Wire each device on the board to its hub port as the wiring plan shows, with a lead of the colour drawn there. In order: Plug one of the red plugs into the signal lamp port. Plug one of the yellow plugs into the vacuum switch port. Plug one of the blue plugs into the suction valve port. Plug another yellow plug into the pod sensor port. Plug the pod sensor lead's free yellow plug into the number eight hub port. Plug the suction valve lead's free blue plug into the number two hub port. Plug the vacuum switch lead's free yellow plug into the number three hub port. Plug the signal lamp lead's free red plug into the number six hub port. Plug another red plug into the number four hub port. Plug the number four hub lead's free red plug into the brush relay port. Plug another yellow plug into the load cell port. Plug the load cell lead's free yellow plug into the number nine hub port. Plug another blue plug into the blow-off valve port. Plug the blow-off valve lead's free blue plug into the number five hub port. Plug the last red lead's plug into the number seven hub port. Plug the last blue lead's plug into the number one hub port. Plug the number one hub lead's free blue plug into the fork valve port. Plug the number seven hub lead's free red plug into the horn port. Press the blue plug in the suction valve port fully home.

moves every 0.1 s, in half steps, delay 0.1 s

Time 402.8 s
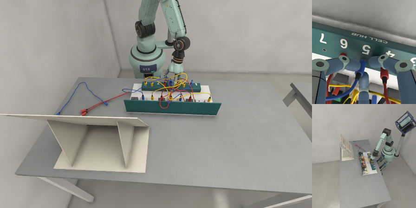C548 R519656432482597483591510460016t500484633i515509642m487507632e497530489

R500508500
R500510500
R500510500
R500510500
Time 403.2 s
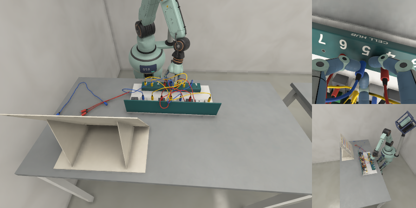C548 R519657432482597483591510460016t500485632i515509642m487507632e497531488

hold
hold
hold
R498508500505500497500
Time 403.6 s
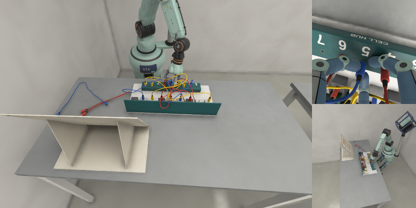C548 R519657432482597483591510460015t500485632i515509642m488507631e497531488

R497510497508500494500
R497510495506500493500
Ri499500500
R500508500
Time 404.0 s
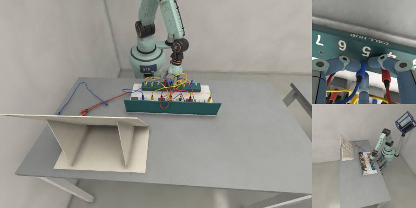C548 R519658431486598487592508461014t500485631i514508641m488507631e496531487

hold
Ri501500501
hold
Rt500496501i502501491m496503502
R498504500t500495501i504502489m494504502
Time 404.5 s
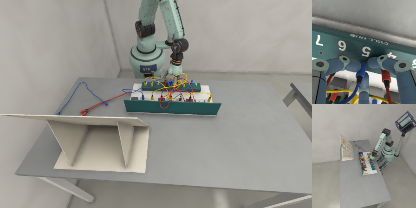C548 R519658431486598487592508461014t500485631i514508641m488507631e496531487

R498498500500500498500t500494502i503502492
R496484499501500496500t500497501i502501498
R496476499505500495500t500500501i501500501m499500500
R497470497508500494500t500501500m501499500
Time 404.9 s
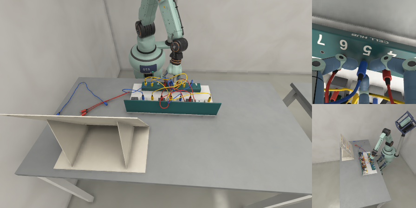C548 R518656431488598487592506461024t500479633i516510631m482510633e495531488

R497470497505500495500i500500501
R498480500503500497500
hold
hold
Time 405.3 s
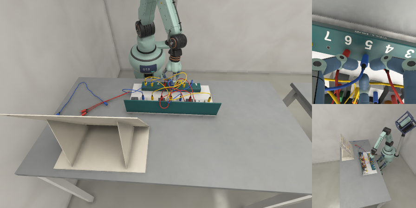C548 R518651431491599491592504461023t500480633i517509633m483509633e492529490

hold
R500500500
Rt500505500i496498500m504498500
R498500500
R496500499502500500500t500505500i496498500m505498500
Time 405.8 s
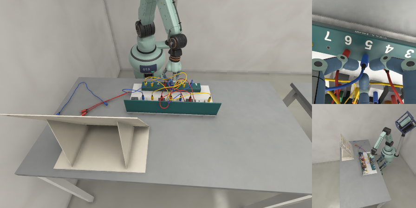C548 R518651431491599491592505461016t500484633i514508633m486508633e492529490

Rt500505500i496497500m505497500
Rt500505500i496497500m504497500
R500504500t500505500i496497500m504497500
R502506500t500505500i495498500m505497500
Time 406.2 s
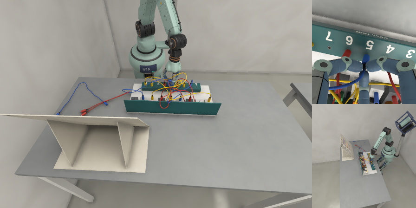C548 R518651431491599492592505461006t500489633i510506633m490505633e492529490

R502510499t500505500i495498500m502499500
R502516499t500502498i497499498m503499498
R500518500t500506496i492495494m508495494
R500518500t500509493i487492490m513492490
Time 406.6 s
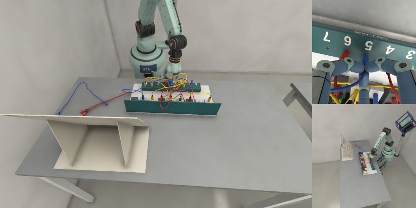C548 R518653431491599492592505461003t500492633i509505633m491505633e493529489

R498516500t500511493i486492489m515492489
R498514500
hold
hold
R500518500
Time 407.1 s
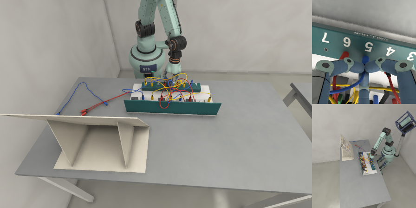C548 R518654431491599492592505461003t500492632i509505633m491505632e493530488

R500522500
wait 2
R500510500t500507496i489493493m512494493
R500498500t500493505i503501503m498502503
R500488500t500478510i520511510m480512510
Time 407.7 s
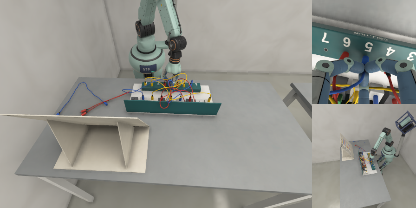C548 R518654431491599492592505461003t500492632i509505633m491505632e493530488

R500478500t500473510i527516510m473516511
R501458502t500475506m476514507
R503442503m487507502
R505428503t500492501m495503500
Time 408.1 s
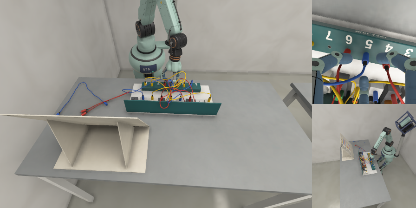C548 R518649431491599492592505461055t500466643i531518643m469518643e492528491

R505430503t500498499m499501500
R503454503t500499499
hold
hold
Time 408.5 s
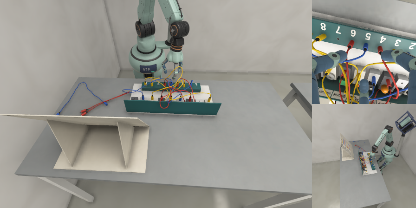C548 R519636432491599492592505461066t500459643i536521643m464521643e489524498

hold
hold
hold
R490486500496510501500t500506496i490494490m510494490
R478474497494522501500t500512490
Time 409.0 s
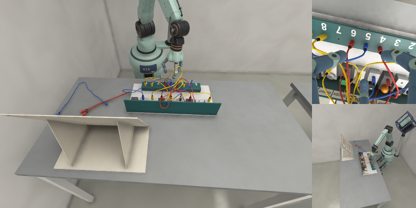C548 R519635432491599492592505461067t500459643i536521643m464521643e489524498

R465472492492534500500t500512490i491495491m509494491
R455476483487542501500i492496497m507495497
R446480477485550503500t500503498
R440484474483556502500t500502500i495497500m505497500
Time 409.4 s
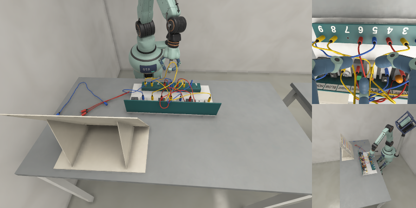C548 R512630430488599487580502441040t500472633i524514633m476514633e485522502

R434486473482556500500t500505500i497498500
R433490472482554500500t500503500i500499499m501500499
R431492472480556499500t500501498i492495497m508496497
R433496472480554497500t500503500i499500500m501500500
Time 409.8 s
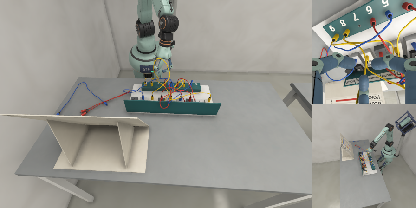C548 R498627424482596481549493413030t500476633i519511633m481511633e482521504

R428498473480554497500t500503499i496498498m504498498
R424498472478554497500t500503501i503502501m497501501
R424500474479554495500
R422502474479554495500t500500501
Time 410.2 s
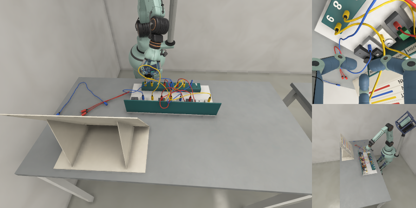C548 R480626417474593475505476403024t500479632i517510631m483510631e479521503

R422502474477552495500m499501501
R421504476477552495500
R419506477477552495500
R419508477475550492500
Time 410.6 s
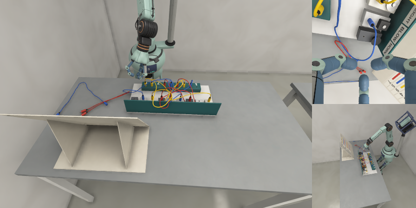C548 R465627412469591472471463412027t500479633i518511632m482510633e478522501

R417510479473552492500
R416512481475550492500
R416514483475550492500
R416516483476548490500
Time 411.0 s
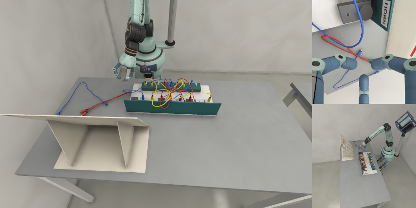C548 R447629407463588469438452438027t500479633i518511632m482511633e474523497

R416518483474548490500
R413520484474548490500
R415522485474548490500
R415526486474546488500
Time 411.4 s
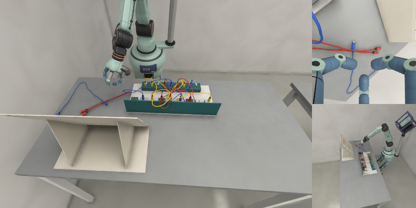C548 R428632403459585467418450474027t500479633i518511632m482511633e469526491

R415532486474544488500
R415536486474546488500
R417540487474544488500
R421546486474540488500
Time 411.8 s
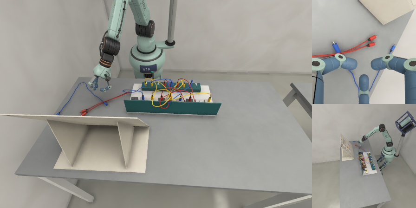C548 R409639400455583466411457514027t500479633i518511632m482511633e462532483

R429552486478536491500
R442552485481530492500
R465552484489516495500
R484548482496506499500
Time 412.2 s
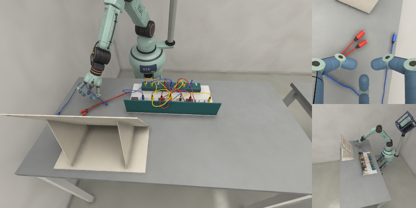C548 R394650397452581466416469544027t500479633i518511632m482511633e453540475

R497528487
hold
R500500500
hold
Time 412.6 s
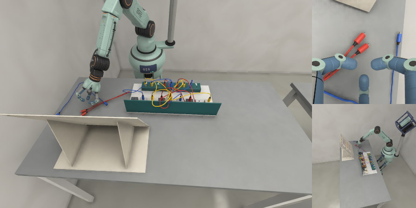C548 R392656395452581466417470547027t500479633i518511632m482511633e451545471

hold
R497498495505498503500
R492496492513494505500
R483498486518492504500
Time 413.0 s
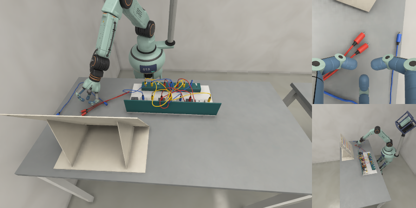C548 R392656394451581467417469546027t500479633i518511632m482511633e451545470

R476500478520490503500
R473502475523488499500
R469502472522484495500
R467506472519478490500
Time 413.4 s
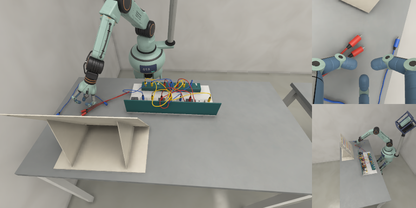C548 R387656390452584475414462534027t500479633i518511632m482511633e448550467

R466508472515474487500
R466508472511472486500
R467510474508468483500
R467514476502464482500
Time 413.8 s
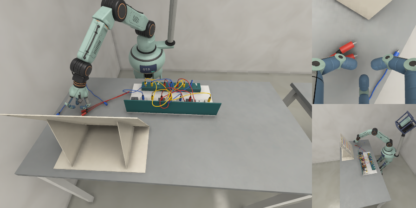C548 R380657384464591479407467514027t500479633i518511632m482511633e441559463

R469516476498462483500
R473518482493464486500
R480520487490466490500
R485520493489472493500
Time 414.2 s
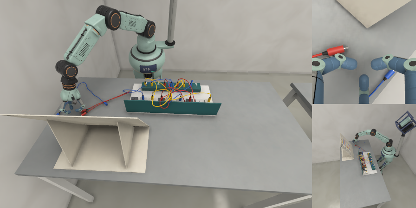C548 R374661379484594470403479486027t500479633i518511632m482511633e430570463

R491518496491480494500
R496522499495490497500
R500526500498496500500
R502524500
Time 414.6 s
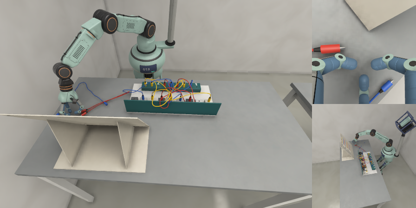C548 R373665377492593463405481475027t500479633i518511632m482511633e427572463

R500518500
R500508500
R500504500
hold
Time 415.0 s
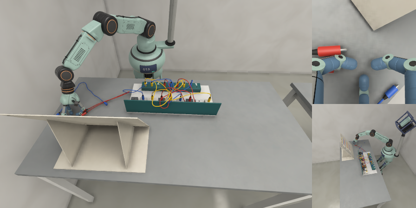C548 R373669378492593463405481474027t500479633i518511632m482511633e426574462

hold
hold
R507500496
R517500490
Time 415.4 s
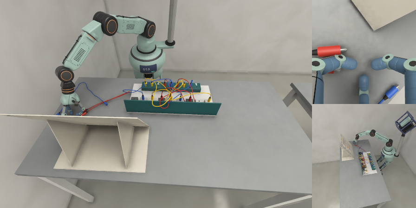C548 R373669377492593463405481474027t500479633i518511632m482511633e426575462

R527500488
R534500487
R538500486
R538498486
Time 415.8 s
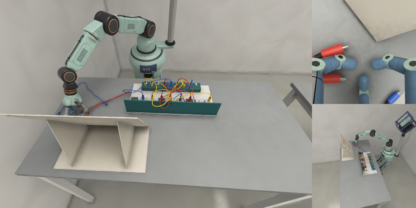C548 R378669375492593463405481474027t500479633i518511632m482511633e429573461

R525496491
R507490496
R500478498
R500466500500502500500
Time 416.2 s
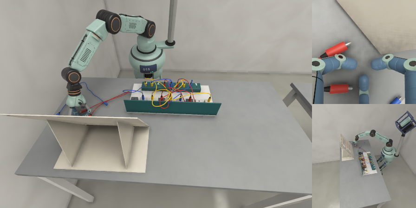C548 R383668373492593463405481474027t500479633i518511632m482511633e432571461

R501466502505516503500
R503472503509530506500
R509476506508538510500
R510482510505542513500
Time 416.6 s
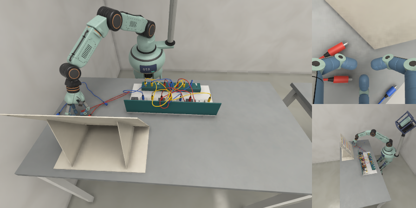C548 R384661374484594469403479488027t500479633i518511632m482511633e437566461

R511484515501542515500
R512486519496540516500
R515488522491536514500
R518492527487536513500
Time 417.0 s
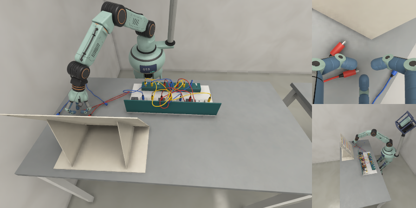C548 R385658377467591476406470514027t500479633i518511632m482511633e442562461

R519494535483532510500
R522496540480528508500
R523498542481522504500
R524500540484516500500
